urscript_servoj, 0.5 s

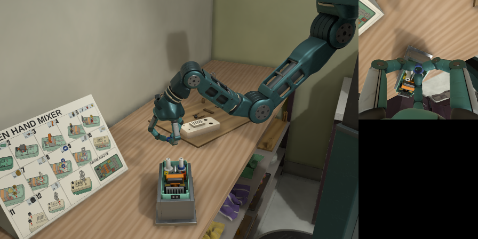R joints -74 41 88 -14 -90 -163, 258 515 152, 1 1 -100, -62 -78 -1, 18, tips 0 -17 136, 16 9 136, -15 9 136. Torso joints 665. Base. Camera -552 998 702, 75 -49 -45, -55 -84 -1
servoj([-1.2906, 0.7159, 1.5344, -0.2522, -1.5792, -2.8433])
rq_move(224)
set_thumb([0.000, -0.017, 0.136])
set_index([0.016, 0.009, 0.136])
set_middle([-0.015, 0.009, 0.136])
set_torso([0.665])
set_base([0.000, 0.000, 0.0000])

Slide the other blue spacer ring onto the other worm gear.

servoj([-1.4084, 0.7640, 1.3883, -0.2610, -1.4789, -2.8048])
rq_move(249)
set_thumb([0.000, -0.014, 0.135])
set_index([0.013, 0.005, 0.134])
set_middle([-0.012, 0.006, 0.134])
set_base([0.000, 0.000, 0.0001])
